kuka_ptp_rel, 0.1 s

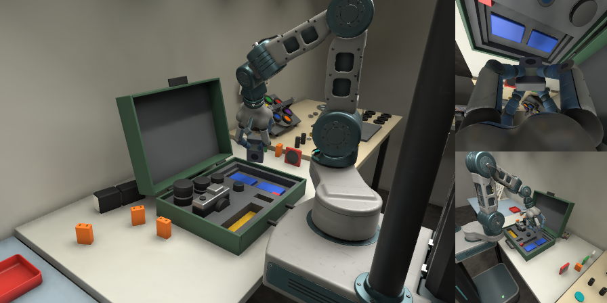R joints 59 -72 -5 137 34 40 14, 429 -231 176, 15 -41 -90, 89 -35 30, 36, tips 0 -28 156, 28 0 155, 0 27 156, -27 0 156. Torso joints 592. Base. Camera -92 680 563, 53 -76 -38, -81 -58 4

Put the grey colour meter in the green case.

PTP_REL {A1 -0.80, A2 -5.50, A3 -1.14, A4 1.85, A5 2.05, A6 3.27, A7 7.67}
GRIP(21.8)
